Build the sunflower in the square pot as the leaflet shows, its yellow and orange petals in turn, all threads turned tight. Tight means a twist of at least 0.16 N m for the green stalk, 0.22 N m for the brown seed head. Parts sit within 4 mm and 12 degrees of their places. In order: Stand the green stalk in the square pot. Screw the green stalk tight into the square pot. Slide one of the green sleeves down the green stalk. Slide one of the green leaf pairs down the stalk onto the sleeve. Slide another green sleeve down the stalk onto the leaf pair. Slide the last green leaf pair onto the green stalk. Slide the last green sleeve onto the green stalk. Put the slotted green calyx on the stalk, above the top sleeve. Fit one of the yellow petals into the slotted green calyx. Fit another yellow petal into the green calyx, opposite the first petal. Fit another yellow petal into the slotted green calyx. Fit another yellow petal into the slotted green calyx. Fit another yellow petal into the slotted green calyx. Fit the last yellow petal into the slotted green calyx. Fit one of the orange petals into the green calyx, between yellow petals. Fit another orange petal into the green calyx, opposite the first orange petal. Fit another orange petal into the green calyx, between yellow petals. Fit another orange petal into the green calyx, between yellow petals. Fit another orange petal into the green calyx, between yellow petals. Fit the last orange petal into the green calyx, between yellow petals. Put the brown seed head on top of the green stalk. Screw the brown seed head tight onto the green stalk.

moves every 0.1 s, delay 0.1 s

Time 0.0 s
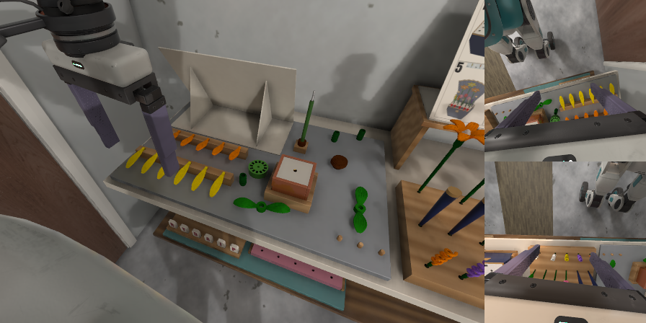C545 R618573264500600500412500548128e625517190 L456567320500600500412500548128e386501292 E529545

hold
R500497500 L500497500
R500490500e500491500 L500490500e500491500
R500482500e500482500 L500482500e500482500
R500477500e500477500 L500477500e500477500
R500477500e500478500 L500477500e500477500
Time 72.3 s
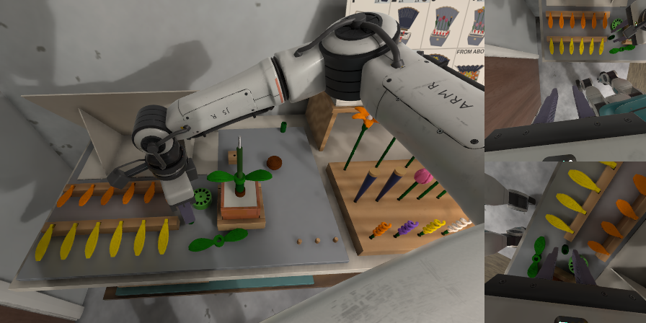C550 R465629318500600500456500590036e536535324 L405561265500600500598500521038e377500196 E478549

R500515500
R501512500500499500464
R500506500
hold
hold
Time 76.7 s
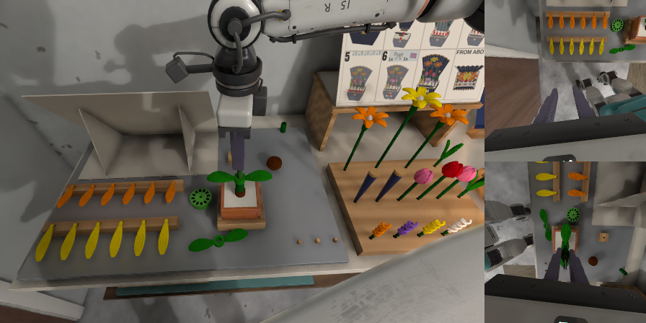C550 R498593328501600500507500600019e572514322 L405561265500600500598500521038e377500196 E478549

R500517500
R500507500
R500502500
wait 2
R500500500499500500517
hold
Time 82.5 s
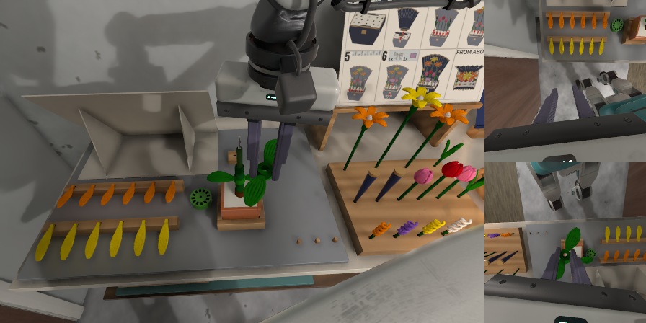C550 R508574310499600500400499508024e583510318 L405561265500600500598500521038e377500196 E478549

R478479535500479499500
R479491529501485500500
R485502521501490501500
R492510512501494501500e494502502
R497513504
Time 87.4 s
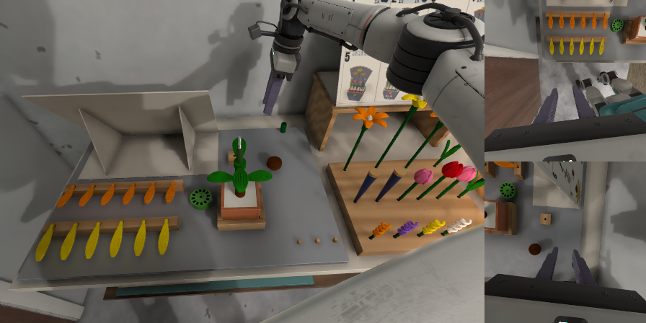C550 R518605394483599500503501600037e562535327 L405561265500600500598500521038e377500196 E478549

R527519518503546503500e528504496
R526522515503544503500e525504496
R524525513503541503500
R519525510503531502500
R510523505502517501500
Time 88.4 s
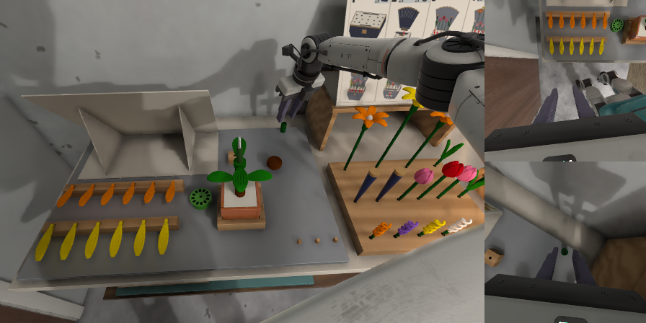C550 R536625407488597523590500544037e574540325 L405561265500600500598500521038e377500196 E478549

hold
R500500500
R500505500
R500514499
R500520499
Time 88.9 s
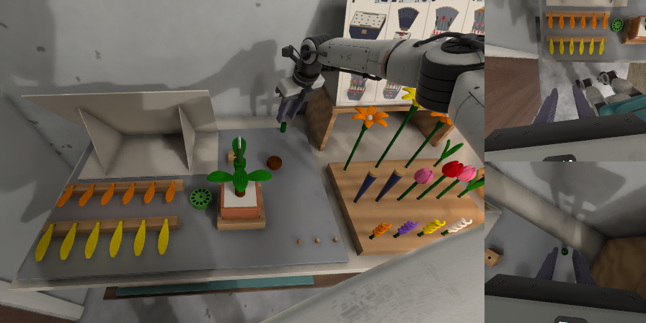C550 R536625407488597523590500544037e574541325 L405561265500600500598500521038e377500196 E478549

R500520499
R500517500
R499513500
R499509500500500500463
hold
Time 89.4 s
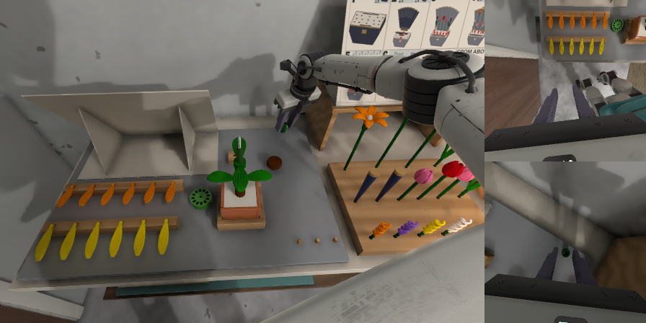C550 R536635406488597523590500544037e571546325 L405561265500600500598500521038e377500196 E478549

hold
hold
hold
R501500500
hold
hold
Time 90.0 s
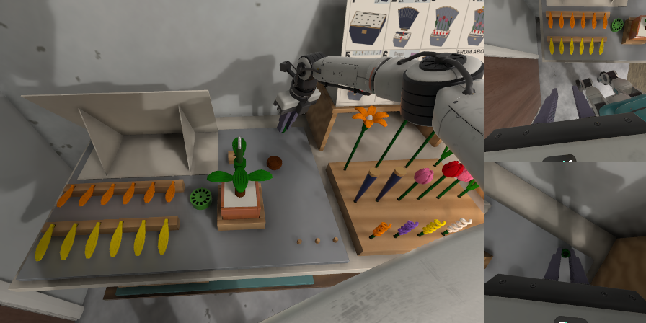C550 R536636406488597523590500544019e571547325 L405561265500600500598500521038e377500196 E478549

hold
R499488497
R497476493
R491467481
R486465467
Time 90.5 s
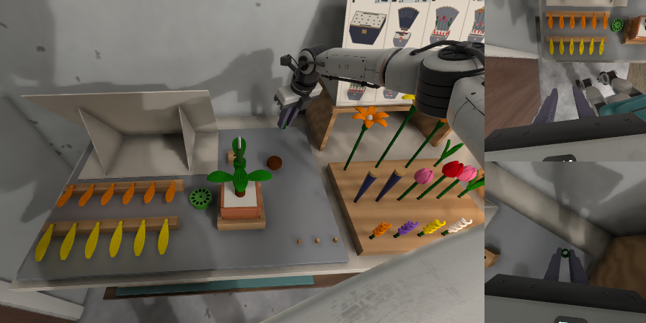C550 R535629404488596524590500544019e574543325 L405561265500600500598500521038e377500196 E478549

R482465458
R480467454
R479467453
R479466454e513478492
R478465455e508477493
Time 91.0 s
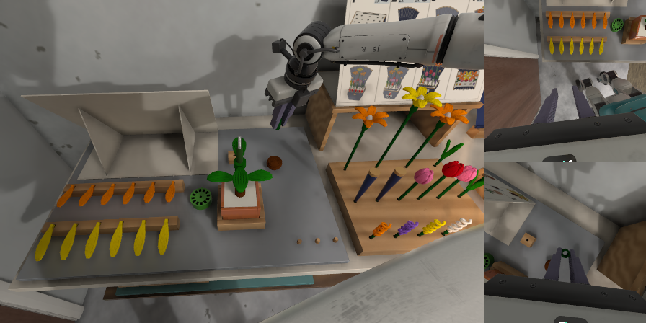C550 R524610381488596524590500544019e589529320 L405561265500600500598500521038e377500196 E478549

R478464455
R478463456
R479461458
R479460459
R478459459
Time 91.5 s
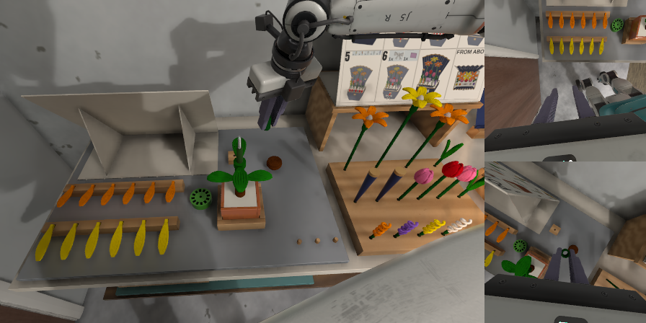C550 R513590358488596524590500544019e592518317 L405561265500600500598500521038e377500196 E478549

R478458459
R479458460e487474497
R480461461499499500500e485474496
R480466463e484477496
R484478470
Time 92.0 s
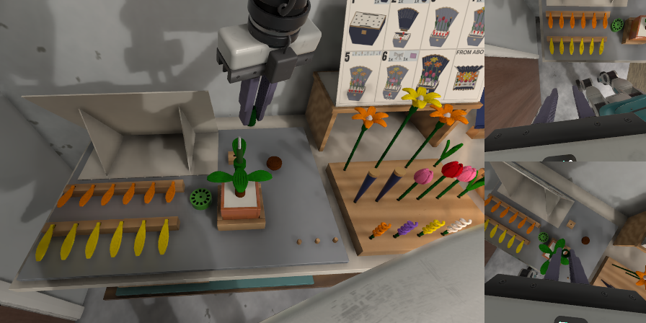C550 R502568336488596524590500545019e586505315 L405561265500600500598500521038e377500196 E478549

R488489478
R493502488
R497510495
R500509499
hold
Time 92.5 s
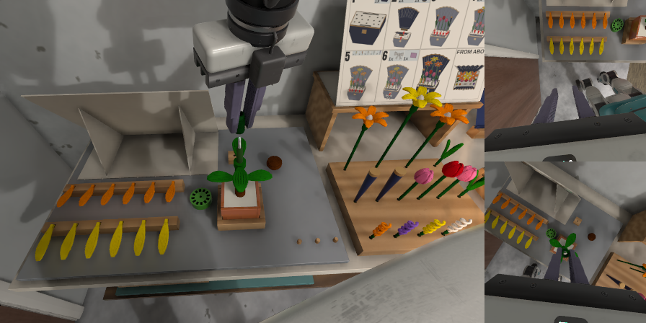C550 R498566328488597523589500545019e581501315 L405561265500600500598500521038e377500196 E478549

hold
hold
hold
R500508500
R500517499
R500523500
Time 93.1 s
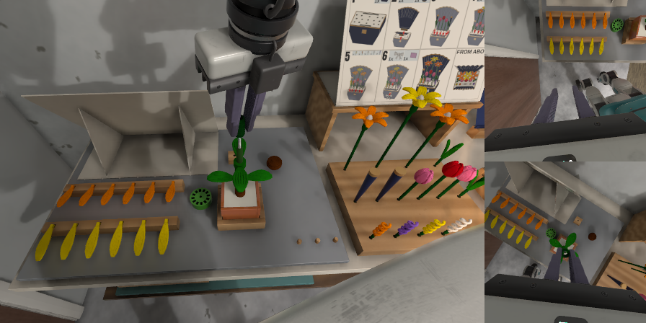C550 R498568328488597523589501545019e581502315 L405561265500600500598500521038e377500196 E478549

R500525500
R500526500
R500525500e498507504
R500522500
R500517500
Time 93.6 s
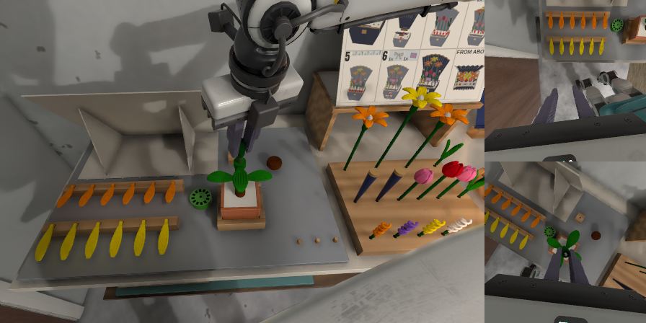C550 R498582328488597523589500545019e580507318 L405561265500600500598500521038e377500196 E478549

R500510500
hold
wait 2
R500500500500500500517
hold
hold
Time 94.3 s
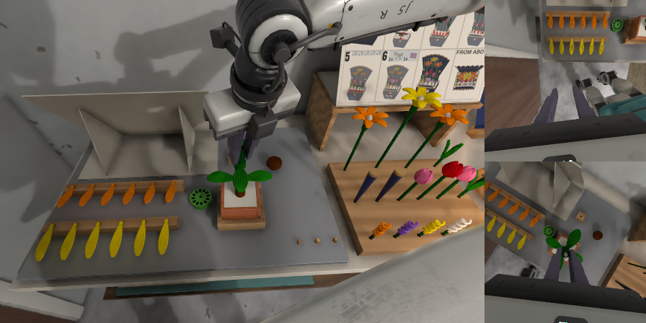C550 R498586328488597523589501545019e580509318 L405561265500600500598500521038e377500196 E478549

hold
hold
hold
R500493500500502500500
R500481499500504500500
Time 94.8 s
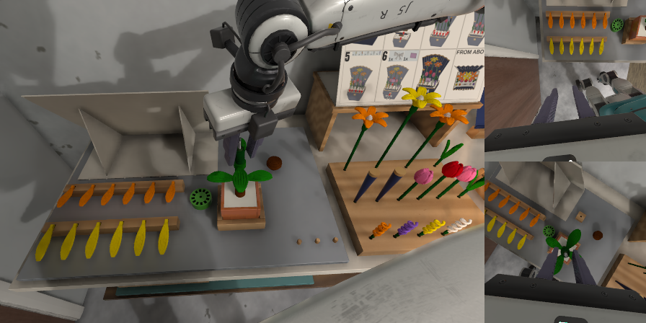C550 R498586328488597523590501544036e580509318 L405561265500600500598500521038e377500196 E478549

R500476496500511500500
R501479491500522500500
R501485487500533500500e479478495
R501489484500541500500e472477495
R497496483500541499506e466480496
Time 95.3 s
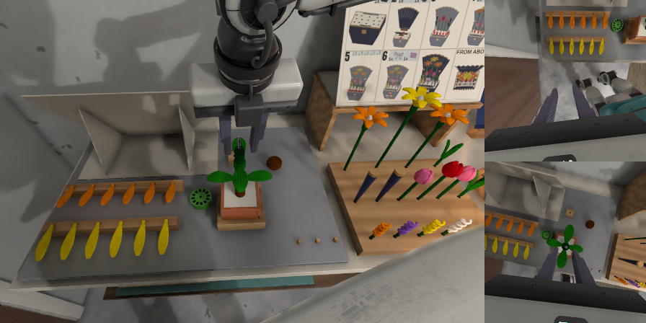C550 R498576323498597526600501506036e575501316 L405561265500600500598500521038e377500196 E478549

R489505484500535499500
R477515487500526500517
R465526491500515500500
R457535495500505500512
R454540500500499501500
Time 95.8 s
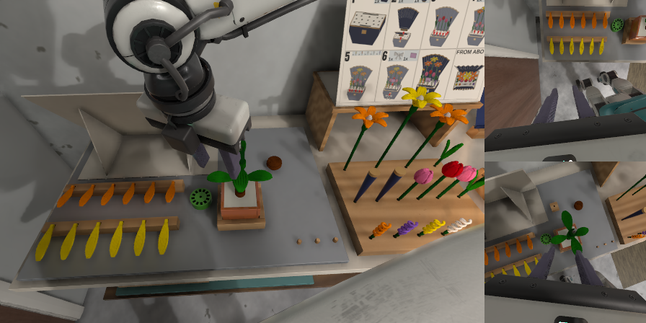C550 R487583316512596524591500458063e552496316 L405561265500600500598500521038e377500196 E478549

R458542506500499501508
R466544513500503501500
R478544520500510501500
R490542528500518501500
R499542532500522501500
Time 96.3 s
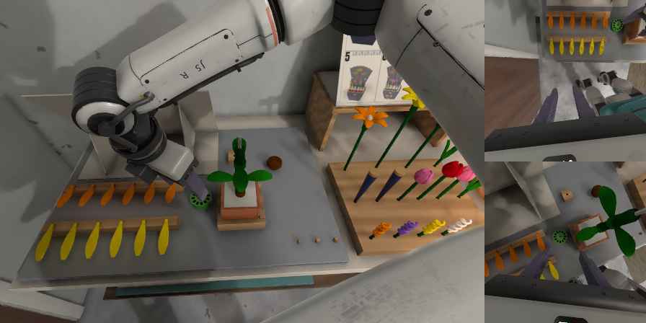C550 R469606322515596522586499448073e530511317 L405561265500600500598500521038e377500196 E478549

R503545532501523501500
R504541524501518501500
R503531513501509501500
R501519505501503501500
R501508502
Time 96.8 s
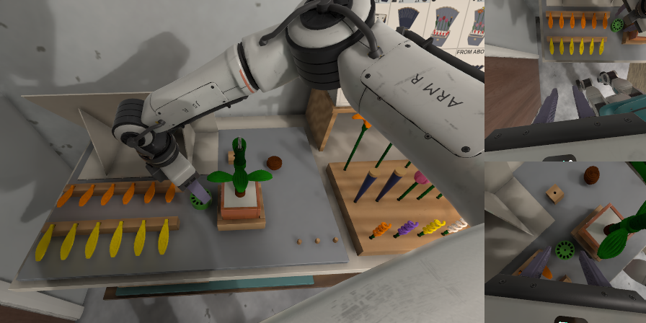C550 R470625334520597517566499425073e524527319 L405561265500600500598500521038e377500196 E478549

hold
hold
hold
R501510500
R502519500
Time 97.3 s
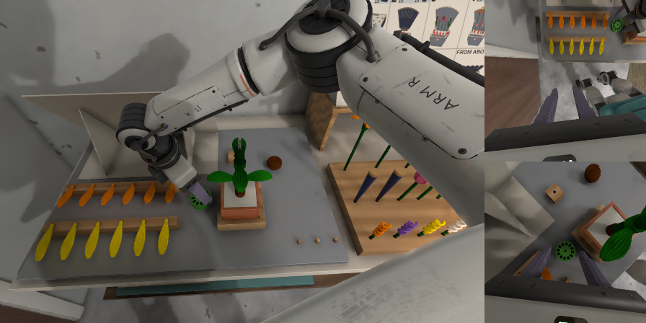C550 R470628334519597517566500425073e524528319 L405561265500600500598500521038e377500196 E478549

R501521500
R500518501
R500515500
R500511500500500500460
R500506500500500500460
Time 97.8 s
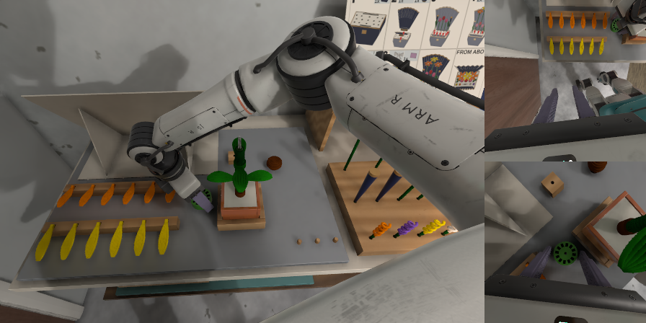C550 R471638334520597517566500425073e523534319 L405561265500600500598500521038e377500196 E478549

R500502500500500500460
hold
hold
R500500500500500500460
R500500500500500500490
R500500500500500500490
R500500500500500500490
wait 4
R499488499
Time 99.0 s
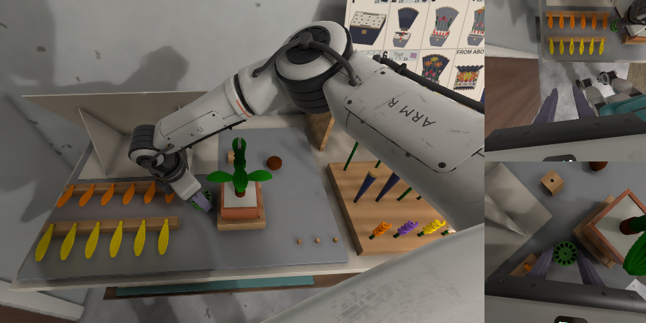C550 R471639334520597517566500425058e522536319 L405561265500600500598500521038e377500196 E478549

R498474498e503479500
R496460494
R494452490
R492447487499499500500
R494446486499498500500
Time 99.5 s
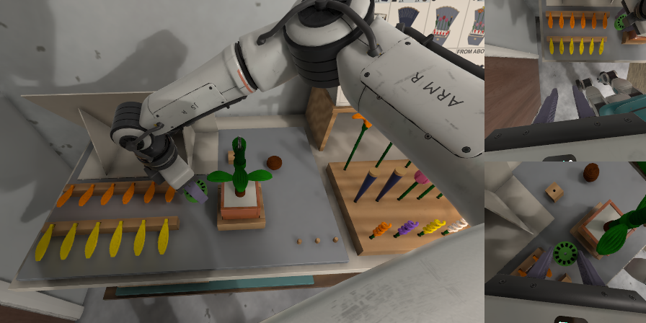C550 R469622332519597518566501425058e523524318 L405561265500600500598500521038e377500196 E478549

R502447486500496499500
R512449487500494499500
R522451488500491500500
R530454490499488500500
R535456490499487499500
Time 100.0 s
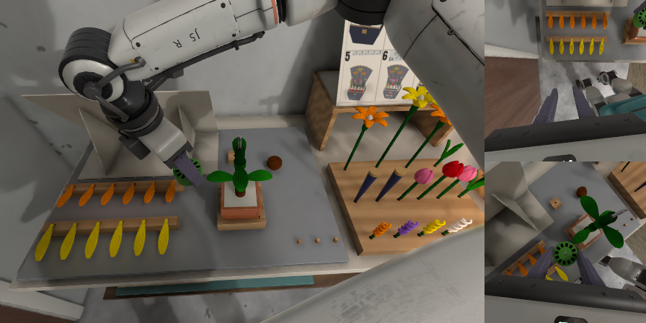C550 R471597325517597519572501430058e533506317 L405561265500600500598500521038e377500196 E478549

R535457491499487499500
R532459491500489499500
R528463491500491499500
R520471493499494499500
R511481496499497499500
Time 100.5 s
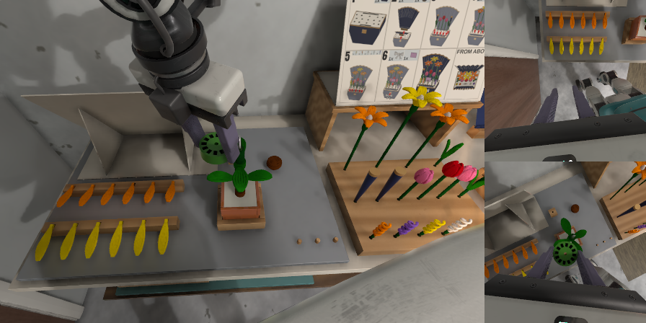C550 R490571319512597523586501450058e555494315 L405561265500600500598500521038e377500196 E478549

R505491498
R501497500500499499500
hold
hold
hold
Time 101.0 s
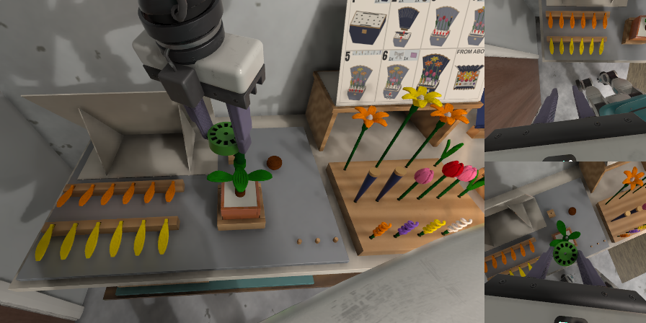C550 R493566318512597523588500453058e558492314 L405561265500600500598500521038e377500196 E478549

R504502507
R509503515
R511504520
R510505519
R507506514
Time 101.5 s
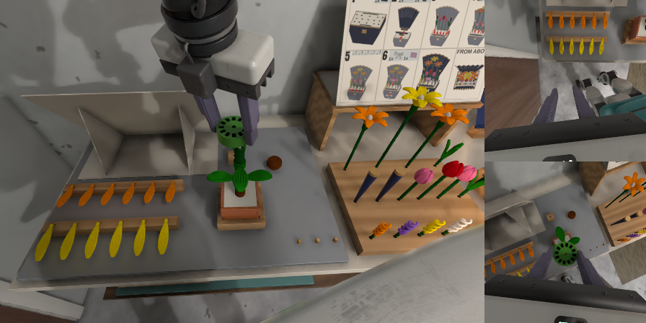C550 R496567325512597523588500453058e562494315 L405560265500600500598500521038e377500196 E478549

R504507509
R502508504e501500500
R500507501
R499506500
R500506500
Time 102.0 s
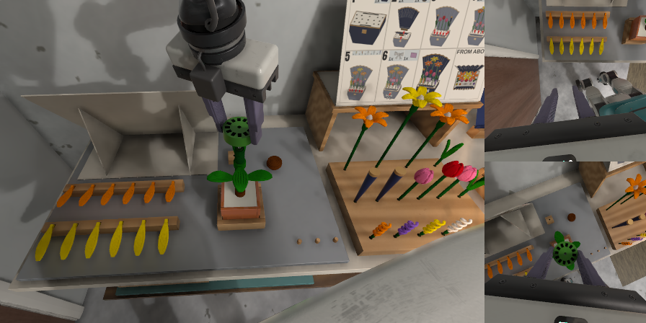C550 R498571328512597523588500453058e564496316 L405561265500600500598500521038e377500196 E478549

R500504500
hold
hold
R500507500
R500514500
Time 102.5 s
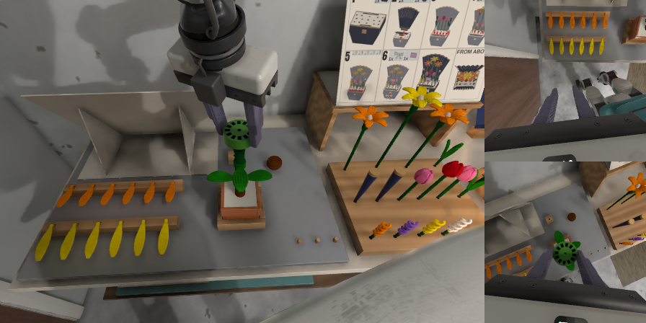C550 R498572328512597523588500453058e564496316 L405561265500600500598500521038e377500196 E478549

R500515500
R500511500
hold
hold
R500500500
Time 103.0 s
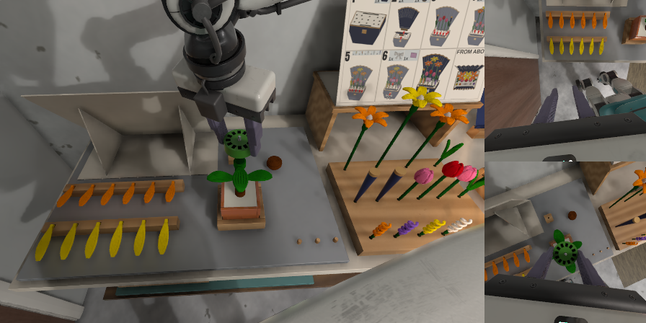C550 R498578328512597523588500453058e563499317 L405561265500600500598500521038e377500196 E478549

hold
R500500500500500500516
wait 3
R500498500
R501487500
R503474500
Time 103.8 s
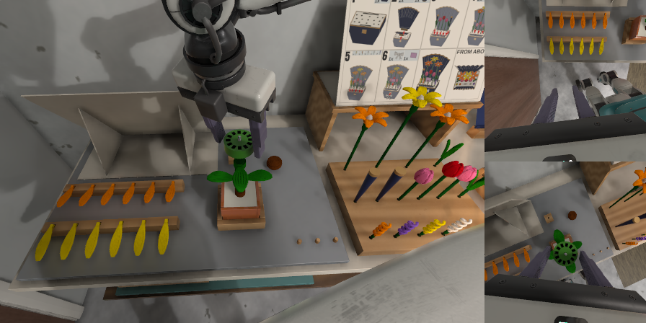C550 R498578328512597523588500453074e563499317 L405561265500600500598500521038e377500196 E478549

R513466499
R525465497499500501496
R538472494495500503500
R549482491491500504491
R555491489489500505500
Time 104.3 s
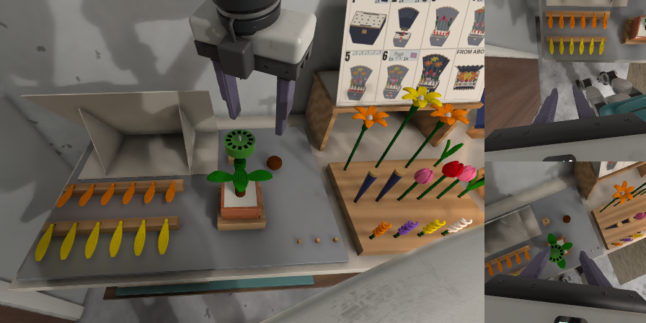C550 R506563327511597522588501453074e577495313 L405561265500600500598500521038e377500196 E478549

R557497488487500506495e563526479
R555500490489500505500
R551503493492500503500
R539504496
R526503498
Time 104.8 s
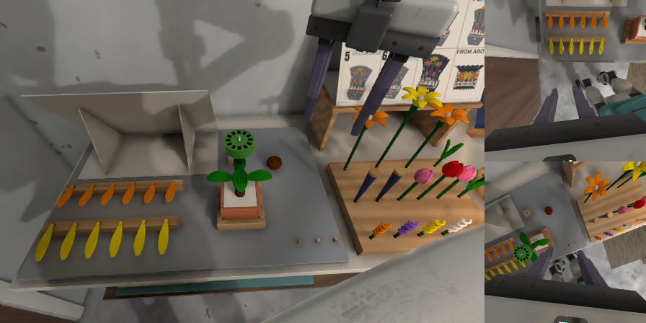C550 R537560322499600502588501453063e608510302 L405561265500600500598500521038e377500196 E478549

R513502499
hold
hold
R500500500
R500500500499500500500 B500500499
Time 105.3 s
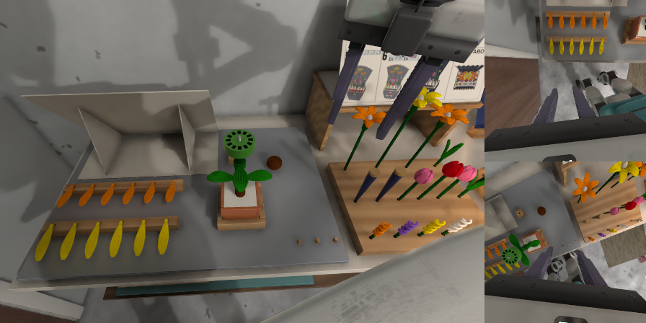C550 R544561321500600501588500453063e613514298 L405561265500600500598500521038e377500196 E478549

B500500492
B500500479
R501500500 B500500464
R502500500500501500500 L501500501 B500500451
B500500441
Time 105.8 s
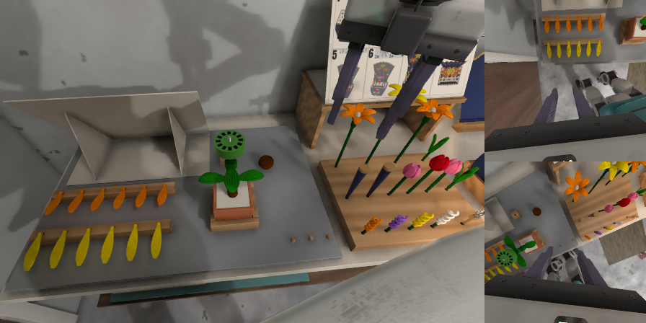C550 R545561321500600500588500453063e613514299 L405561265500600500598500521038e377500196 E478549

B500500433
B500500429
B500500429
B500500432
B500500437
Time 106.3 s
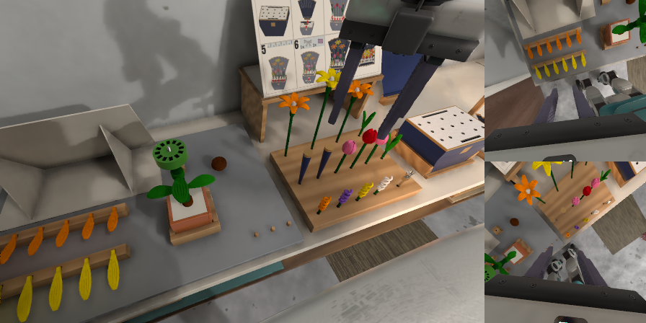C550 R545561321500600500588500452063e616514295 L405561266500600500598500521038e377500200 E478549

L500500500 B500500446
B500500459
B500500473
L499500499 B500500487
R499500500
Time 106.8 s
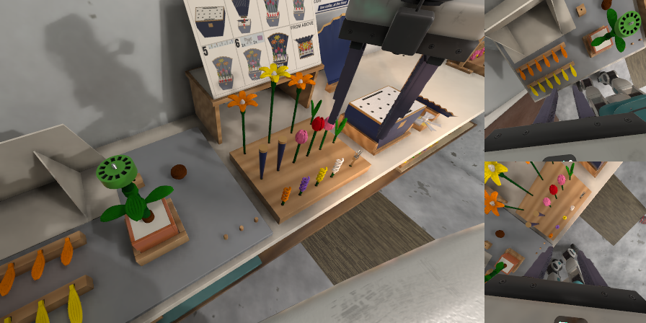C550 R545561321500600500588500452063e613514298 L405561266500600500598500521038e377500197 E478549

hold
hold
hold
hold
E513501
E539501
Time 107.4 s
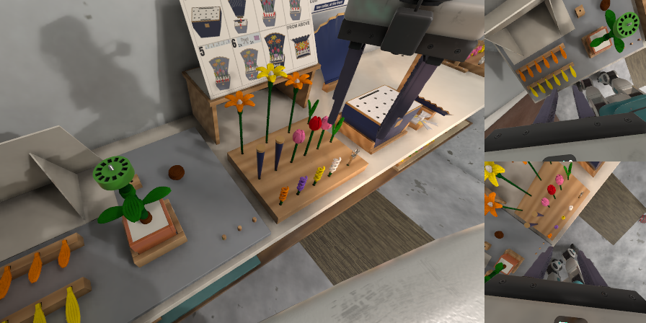C550 R545561321500600500588500452063e613514299 L405561265500600500598500521038e377500196 E478549

E574502
E605502
E625502
E630502
E619502
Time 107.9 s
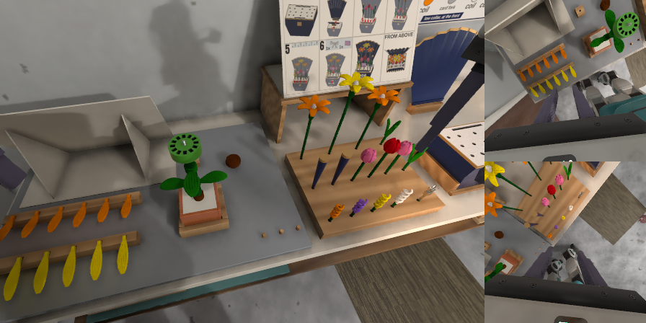C550 R576561297500600500563500422063e630514249 L426560299500600500598500481038e373500247 E501550

E592502
E556501
hold
hold
hold
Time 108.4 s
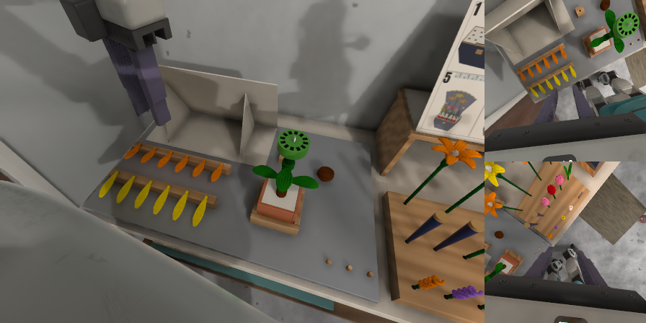C551 R597560256500600500521500402063e624514189 L464560325500600500579500439038e393500302 E528550

hold
hold
hold
L502512498e500509506
L504526496500499500500e499519512
L507540494500498500500e500525516
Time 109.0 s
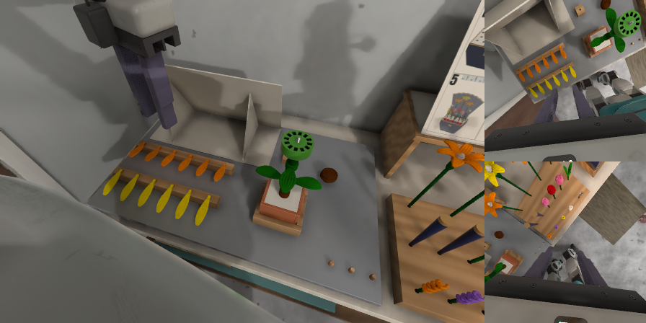C550 R597560255500600500520500402063e624514188 L465564325500600500579500439038e394501304 E528550

L509550493500497500500e501527517
L509555491500495500500e504528517
L510556491500493499500e506525515
L510557491500490499500e509521515
L510556491501487499500e511520515
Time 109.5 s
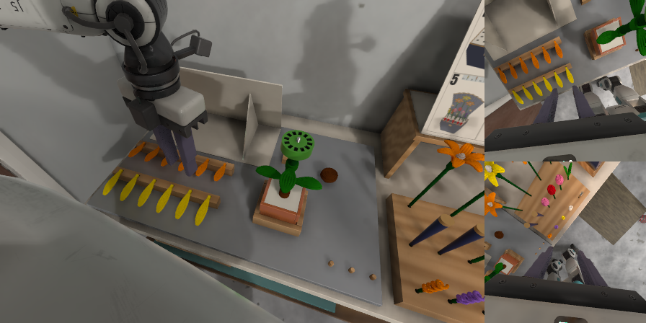C551 R597560255500600500520500402063e624513188 L470592321499600500585500447038e396515313 E528550

L510555492501485499500e515520516
L508552493500484499500e513522514
L505542496500489499500e509519510
L501531498
L500520500501499500500
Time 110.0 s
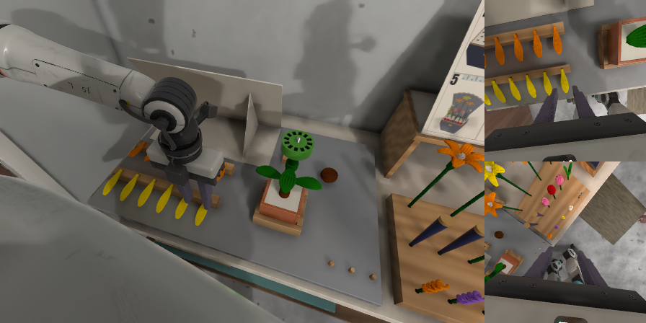C551 R597560255500600500520500402063e624514188 L474619317500600500595500468038e403526321 E528550

L500513500
L501506501
L500502500
hold
hold
